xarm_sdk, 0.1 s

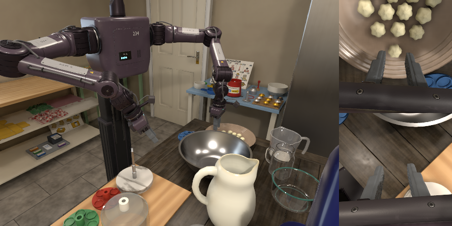R 437 -122 154, 26 46 -85, 87 -50 0, 35. L 463 293 54, 0 0 -100, 26 -97 0, 30. Base. Camera 1023 -602 618, -65 63 -43, 70 72 0
right.set_servo_cartesian([437.0, -122.0, 153.6, 179.9, -32.0, 60.3])
right.set_gripper_position(273)
left.set_servo_cartesian([463.1, 292.6, 54.1, 179.8, -0.1, 14.8])
left.set_gripper_position(229)
base.move(0.0, 0.0, 0.0)

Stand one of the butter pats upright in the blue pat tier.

right.set_servo_cartesian([436.6, -122.1, 153.5, 179.9, -32.0, 60.3])
left.set_servo_cartesian([463.0, 292.5, 50.4, 179.8, -0.1, 14.8])
base.move(0.1, 0.0, 0.0)
